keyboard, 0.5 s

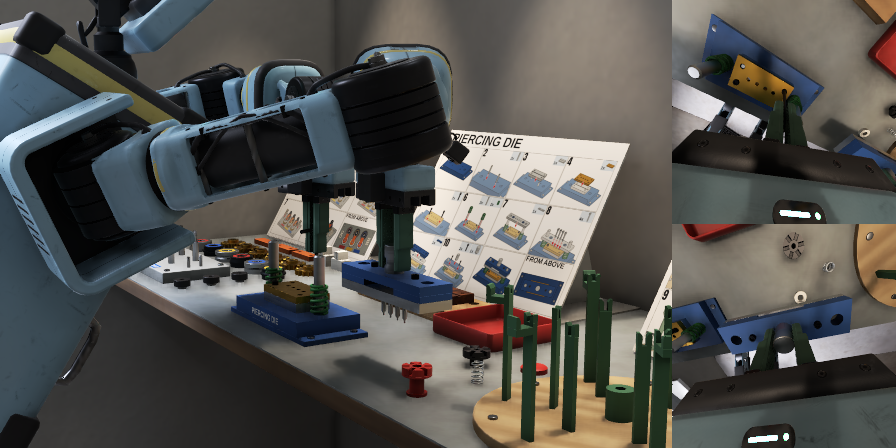R 73 241 1268, 1 100 0, 51 0 -86, 24. L -30 257 1475, 0 100 -1, 75 0 -67, 4. Base. Camera 384, 0 15 99, 100 0 0

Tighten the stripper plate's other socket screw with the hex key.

R> a1 r9 w1 x24 L> r10 w1 q2 x4
